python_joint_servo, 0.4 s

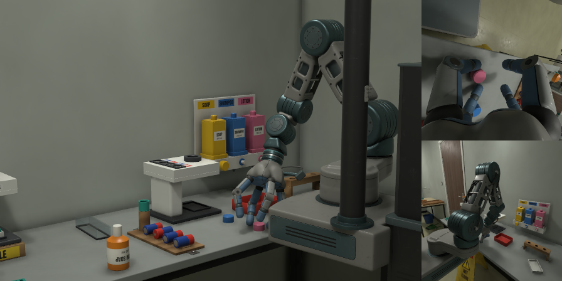R joints 75 -78 28 137 -34 18 -45, 330 33 38, -12 53 -84, 56 74 38, 66, tips 0 -42 158, 42 0 157, 0 42 157, -42 0 158. Torso joints 566. Base. Camera -803 1274 528, 71 -68 -16, -69 -72 -1
arm.servo_j([1.303, -1.355, 0.486, 2.394, -0.597, 0.311, -0.784])
arm.gripper.move(0.066)
arm.move_thumb(0.000, -0.042, 0.158)
arm.move_index(0.042, 0.000, 0.157)
arm.move_middle(0.000, 0.042, 0.157)
arm.move_ring(-0.042, 0.000, 0.158)
torso.move(0.566)
base.move(0.000, 0.000, 0.000)

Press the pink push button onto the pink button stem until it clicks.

arm.servo_j([1.302, -1.355, 0.515, 2.392, -0.590, 0.287, -0.800])
arm.gripper.move(0.032)
arm.move_thumb(0.000, -0.028, 0.157)
arm.move_index(0.023, 0.000, 0.158)
arm.move_middle(0.000, 0.023, 0.158)
arm.move_ring(-0.030, 0.000, 0.158)
